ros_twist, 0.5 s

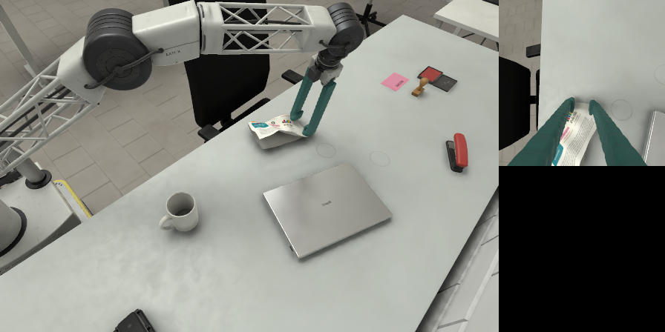R 542 1021 785, -18 14 -97, 96 -17 -20, 50. Camera 943 306 1535, -41 45 -79, 70 71 4

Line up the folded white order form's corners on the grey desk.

twist: {linear: {x: -0.011, y: 0.003, z: -0.008}, angular: {x: -0.04, y: -0.22, z: -0.04}}
gripper: {position: 0.053}
